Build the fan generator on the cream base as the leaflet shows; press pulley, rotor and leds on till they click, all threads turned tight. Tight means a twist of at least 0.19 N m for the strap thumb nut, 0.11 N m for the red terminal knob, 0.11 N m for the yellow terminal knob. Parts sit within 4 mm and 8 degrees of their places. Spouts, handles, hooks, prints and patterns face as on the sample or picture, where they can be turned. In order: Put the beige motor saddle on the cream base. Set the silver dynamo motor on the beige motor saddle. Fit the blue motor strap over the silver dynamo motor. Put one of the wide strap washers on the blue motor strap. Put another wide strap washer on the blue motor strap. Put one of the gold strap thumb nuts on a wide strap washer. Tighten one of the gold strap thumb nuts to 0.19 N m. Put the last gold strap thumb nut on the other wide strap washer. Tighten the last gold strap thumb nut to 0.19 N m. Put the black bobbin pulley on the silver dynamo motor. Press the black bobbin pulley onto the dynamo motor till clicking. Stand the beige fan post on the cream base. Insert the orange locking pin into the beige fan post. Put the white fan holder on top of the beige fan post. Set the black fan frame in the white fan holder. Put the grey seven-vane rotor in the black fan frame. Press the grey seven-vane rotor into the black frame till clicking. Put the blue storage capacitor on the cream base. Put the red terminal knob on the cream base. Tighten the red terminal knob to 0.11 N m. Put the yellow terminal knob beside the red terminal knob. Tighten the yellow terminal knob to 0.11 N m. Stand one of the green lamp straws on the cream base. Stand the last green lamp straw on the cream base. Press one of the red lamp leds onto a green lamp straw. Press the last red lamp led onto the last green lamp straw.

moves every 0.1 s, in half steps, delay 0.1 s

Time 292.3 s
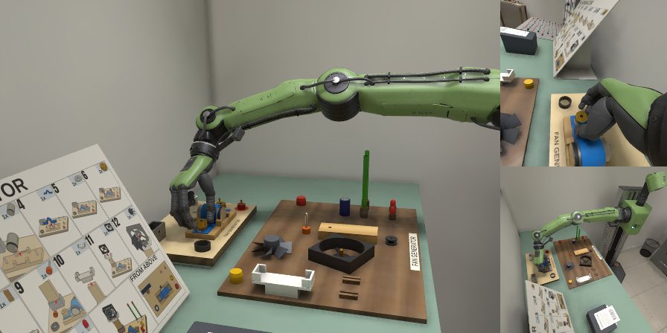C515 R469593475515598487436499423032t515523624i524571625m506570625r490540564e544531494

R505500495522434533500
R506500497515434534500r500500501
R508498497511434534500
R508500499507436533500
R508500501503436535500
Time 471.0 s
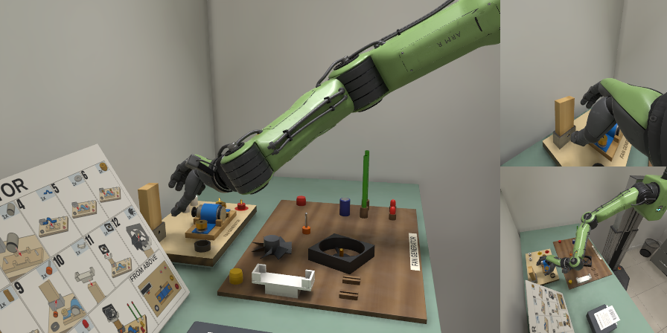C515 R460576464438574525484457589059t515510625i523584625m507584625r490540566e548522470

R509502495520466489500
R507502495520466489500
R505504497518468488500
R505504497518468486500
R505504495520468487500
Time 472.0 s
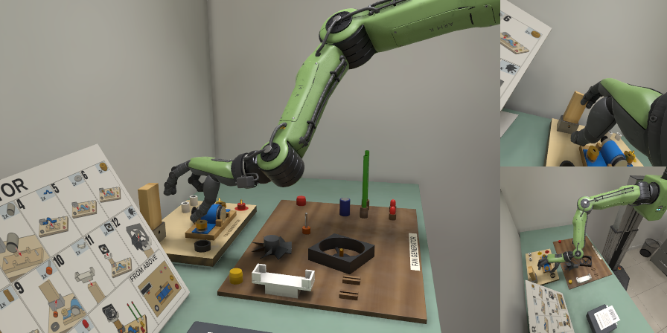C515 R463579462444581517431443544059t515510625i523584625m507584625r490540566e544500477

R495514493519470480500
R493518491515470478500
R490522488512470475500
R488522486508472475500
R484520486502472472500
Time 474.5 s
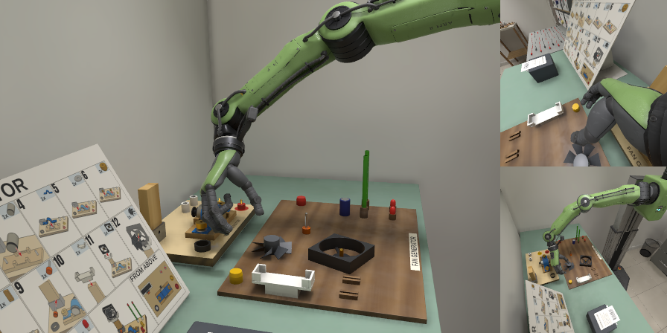C515 R495584449551575457422520441059t515510625i523584625m507584625r490540566e547504480

R565510471471476502500
R554508475477480503500
R543506480481486503500
R524502489490492501500
R511500495
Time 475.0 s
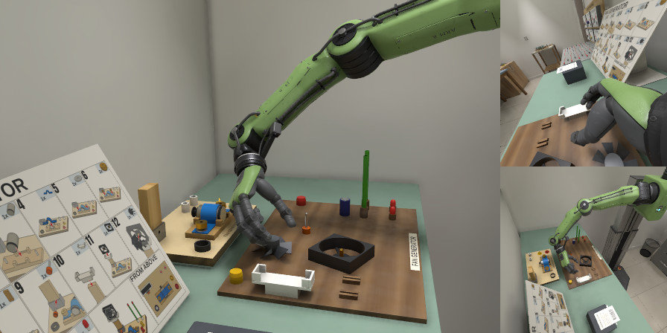C515 R509586442558565452434503425059t515510625i523584625m507584625r490540566e550510483

R500498498500500500500
R500500500
hold
Rt500498500i500503501m499495499
Rt500491501i497510501m498479490
Rt500484500i494517500m498466472
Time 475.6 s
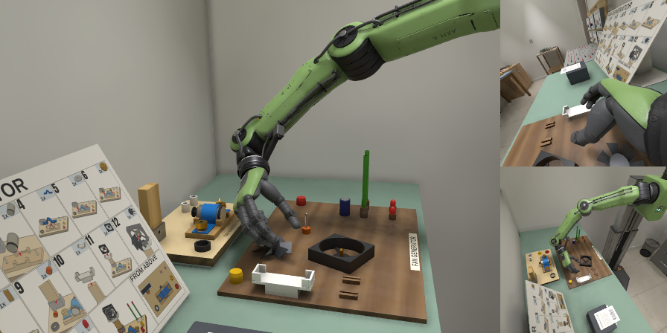C515 R509586442558565452434503425061t515507625i523588626m506576623r490540566e550510483

Rt500482498i493517497m500467458
Rt500487498i498511498m499483465
Ri498506498m500493481
Ri497504498m501498491
Rm501499494
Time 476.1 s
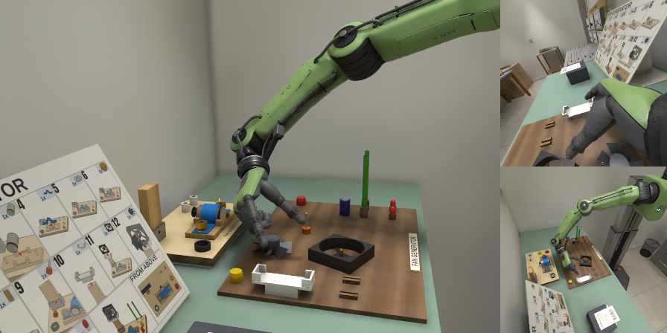C515 R509586442558565452434503425071t515488623i516605624m505544577r490540566e550510483

Ri498500500 B500500499
B500500491
B500500475
R500500502 B500500457
R501500504 B500500442
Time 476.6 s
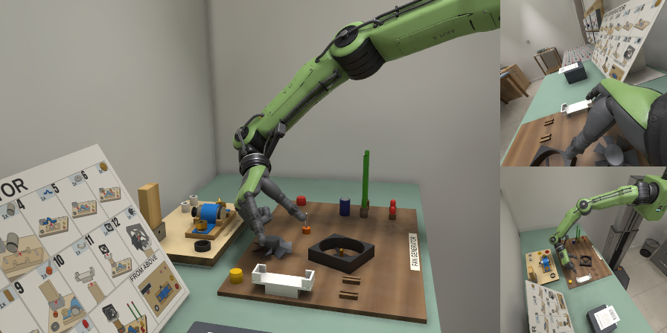C515 R510586454554566447428504431072t515488623i515606624m506544574r490540566e554510490

R501500506 B500500433
B500500429
B499500433
B499500440
B499500452
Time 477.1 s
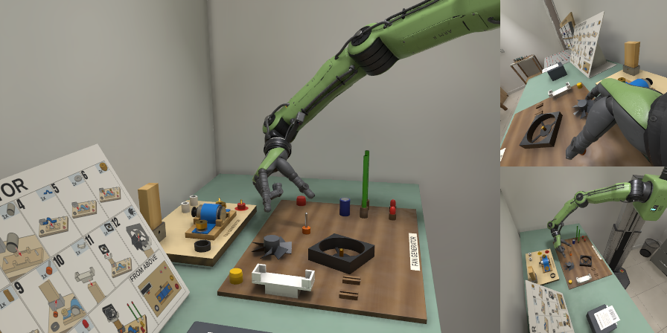C515 R518586487541565437415503448072t515488623i515606624m506544574r490540566e570510514

B500500468
R499498496 B499500487
R497498494
hold
R500500498
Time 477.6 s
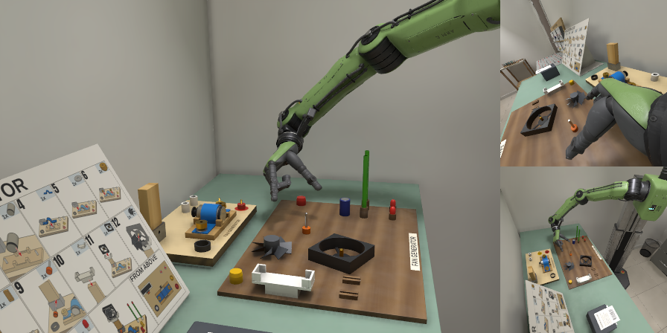C515 R521586495538565434412503453072t515488623i515606624m506544574r490540566e574510519

R502500500
hold
hold
hold
R506512483t500513501i500492501
R513526467t500516501i500489501
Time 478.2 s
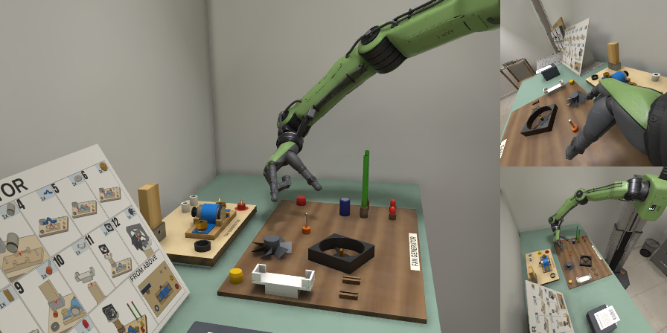C515 R521586495538565434412503453071t515488623i515605624m506544574r490540566e574510519

R513530462t500514501i500488501
R511526465502502502500t500512500i500492499
R507516479t500514500i500490499
Rt500513500i500488500
R500500500500500500500t500511500i500487500
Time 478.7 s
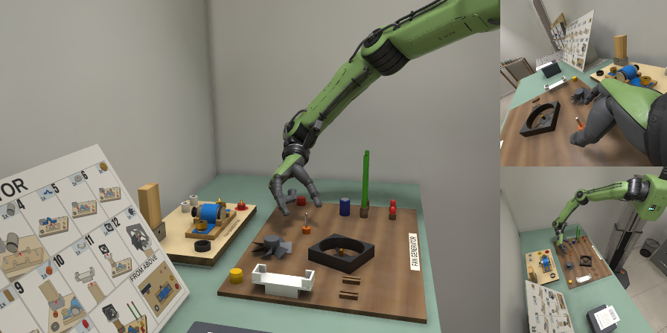C515 R524592487537566434411503454035t515514624i515584625m506544574r490540566e576511520

Rt500498500
Rt500508499i500490499m500500499r500500499
Rt500499500i500498500m500499500r500501500
Rt500503500i500497500r500500501
Rt500507499i500492499r499500500
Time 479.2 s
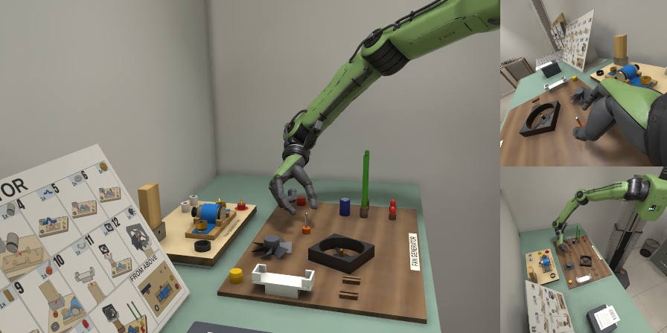C515 R524592487537566434411503454024t515519624i515574625m506543574r490540566e576511520

Rt500502500i500499500r500499500
R502500500t501510499i501492499m500501499r500500499
R502502500t500498501i500503501m500501500r501500500
R503512496502502500500
R503522492504506503500m500500501
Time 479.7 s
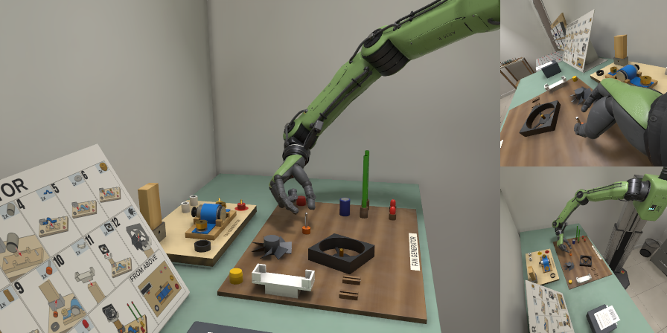C515 R524592487536566434411503454016t515525624i516569625m506544573r490540566e576511520

R505532491505508505500
R505534491505510505500r499500500
R505532491505508505500
R503526492505508505500
R503522494503506505500
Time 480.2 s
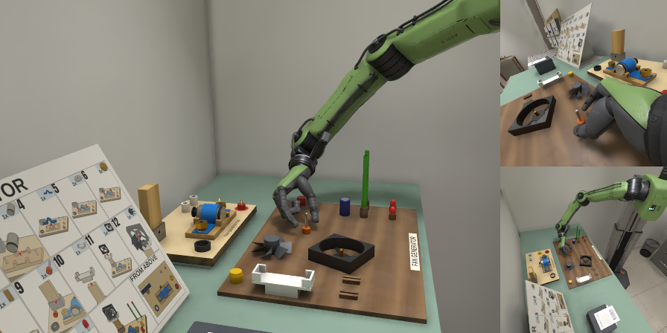C515 R525600485529570435408501460021t515522625i516572626m506544574r490540566e580515520

R503516496503504505500
R502510498
hold
Rt498500499
Rt498505500i499497500
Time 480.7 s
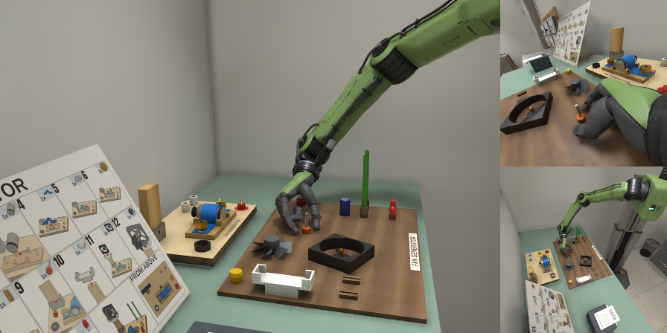C515 R525603484526572436407500463021t516522625i516572625m506544574r490540566e581516520

Rt498506500i499495500
hold
Rt499506500i500494500
Rt499506499i500493499
Rt499506499i500493499
Rt499505499i500493499
